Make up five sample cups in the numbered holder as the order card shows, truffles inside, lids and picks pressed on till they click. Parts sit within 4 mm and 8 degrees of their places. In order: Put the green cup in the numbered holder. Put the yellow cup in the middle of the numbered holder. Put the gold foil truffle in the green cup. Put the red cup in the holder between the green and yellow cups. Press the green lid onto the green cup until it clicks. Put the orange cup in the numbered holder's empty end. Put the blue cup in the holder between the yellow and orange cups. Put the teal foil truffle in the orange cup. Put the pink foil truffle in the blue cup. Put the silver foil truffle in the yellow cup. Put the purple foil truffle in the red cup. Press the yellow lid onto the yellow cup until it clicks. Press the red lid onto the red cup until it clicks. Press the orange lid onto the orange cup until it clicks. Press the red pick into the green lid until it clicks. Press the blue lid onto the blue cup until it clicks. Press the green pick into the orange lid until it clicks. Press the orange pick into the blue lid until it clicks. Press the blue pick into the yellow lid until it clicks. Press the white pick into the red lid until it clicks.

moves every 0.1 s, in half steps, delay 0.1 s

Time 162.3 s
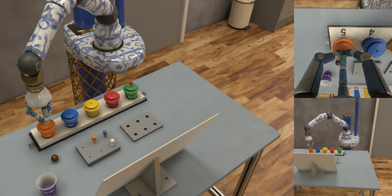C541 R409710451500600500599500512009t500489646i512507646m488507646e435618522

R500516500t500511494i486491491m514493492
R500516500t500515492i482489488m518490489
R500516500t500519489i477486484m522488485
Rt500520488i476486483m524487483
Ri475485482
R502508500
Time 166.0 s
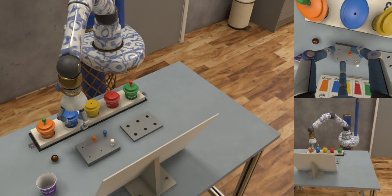C541 R444710445499600500595500531045t500469646i526515646m473515646e450616519

R552536491498492500500
R528520497
R510506498
hold
hold
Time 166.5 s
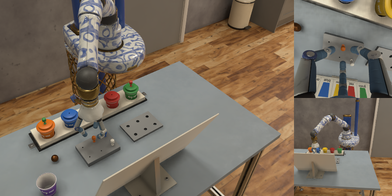C541 R456718443500600500593500537045t500469646i526515646m473515646e455620516

hold
R498518502t500502500i498499500m502499500
R498534502t500508500i493496500m507497500
R498538500t500511500i490494500m510495500
R500530500t500511500i490494500m510495500
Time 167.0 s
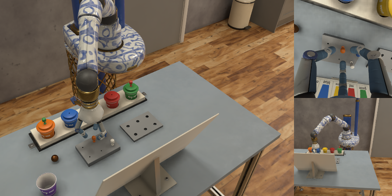C541 R456721443500600500593500537040t500472646i524514646m475514646e455622515

R500522502t500512500i490494500m510494500
R500514500t500503499i496498499m503498499
Rt500512494i484491491m515491491
Rt500503500i497498500m503498500
Rt500499501i500500501m500500501
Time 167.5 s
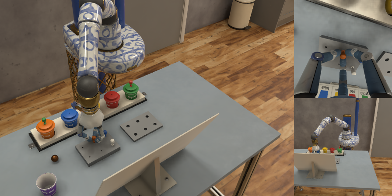C541 R455727443500600500593500537012t500486645i512507645m488507645e455624514

Rt500510495i486492491m514492492
Rt500522486i472484477m527484478
Rt500525483i469482472m531482473
R500498500t500525482i469482472m531482472
R500490500m531483473
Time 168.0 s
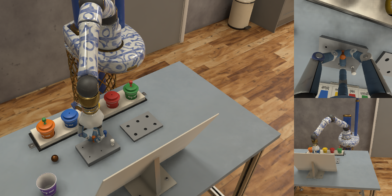C541 R455727443500600500593500537008t500488645i510506644m489506644e455624514

R500478500
R496460504t500524484m531482473
R490444508500502500500
R473428523500506500500
R457422537500512500500
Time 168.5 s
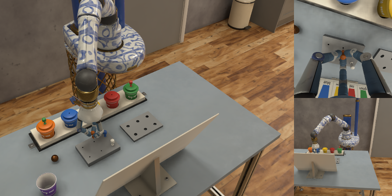C541 R455719444500600500593500536008t500488644i510506644m489506644e454620516

R443426550502516500500
R434440558502520500500
R426468564502522500500
R424496566502522500500
R436510554502518500500
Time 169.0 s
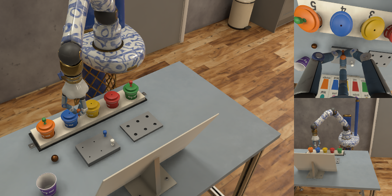C541 R440703457500600499598500522008t500488644i510506644m489506644e449605530

R455512541502512500500
R475508523502506500500
hold
hold
hold
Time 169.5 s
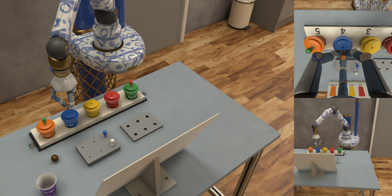C541 R429705466500600500599500512008t500488644i510506644m489506644e445602535

R500510498
R500518498e506506490
R500520498
R500516500
R500514500
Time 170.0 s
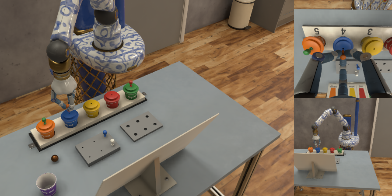C541 R429708466500600500599500512008t500488644i510506644m489506644e446603533

R500514500
R500516500
R500514500
R500512500
R502516500
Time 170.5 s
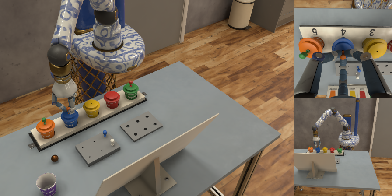C541 R429711466500600500599500512008t500489644i510506644m489507644e446604532

R502516500
R500516500
R500516500
R500514500
R500508500
R500500500
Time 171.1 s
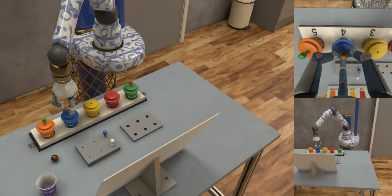C541 R429712466500600500599500512008t500488644i510506644m489506644e446605531

R500496500
R500492500
R502490500
hold
R500496500
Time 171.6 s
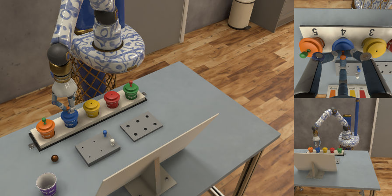C541 R429710466500600500599500512008t500488644i510506644m489506644e446604532

hold
hold
hold
R500504500t500513493i483490489m517490489
R500508500t500499500i499500500m501500500
R500508500i501500500m499500500
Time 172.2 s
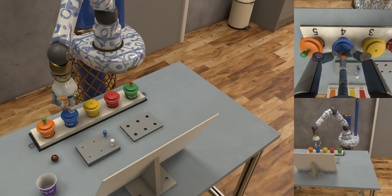C541 R429710466500600500599500512008t500488644i510506644m489506644e446604532

Rt500499500i501501500m499501500
Rt500499499i501501499m499501499
Rt500498499i501501499m498501499
R500502500t500497499i502501499
Rt500498500m498501500
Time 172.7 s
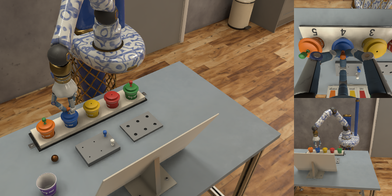C541 R429711466500600500599500512015t500484644i513507644m486508644e446604532

Rt500498501i503502501m498501501
R500496500t500494502i506504502m494503502
R502476500t500488502i511507502m489506502
R506454498500504500500t500489502i510506502
R524450491500516500500m493504501
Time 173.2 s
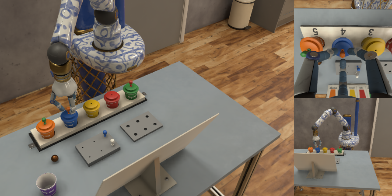C541 R430708466500600500599500512034t500475646i521512646m479512646e446604532

R545462481500528500500t500497500
R559480474500536500500i502501500
R563492474500538500500t500499500
R563502474500538498500
R563508474500538498500
